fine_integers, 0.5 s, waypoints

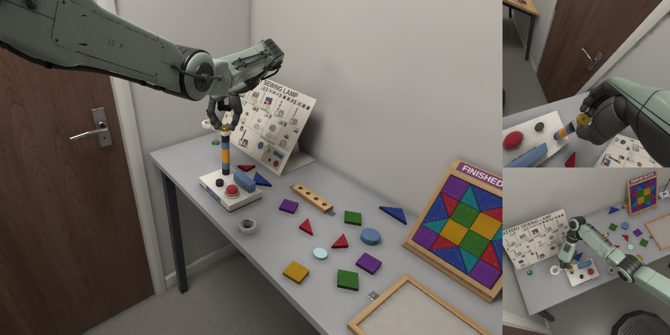R 725 106 223, -1 2 -100, -22 97 2, 28, tips 19 33 148, 31 80 150, 8 80 149, -14 48 80. Base. Camera -82 -475 704, 72 43 -54, 52 -85 2
72497,10579,22331,3522,-31145,-372,2817,1900,3262,14843,3079,7986,14992,809,7991,14948,-1357,4795,7962,0,0,0

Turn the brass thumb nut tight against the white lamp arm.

72471,10527,22352,2676,-31296,-438,1849,1902,3679,14843,3080,7338,14996,809,7575,14947,-1361,4793,7934,2,0,-4
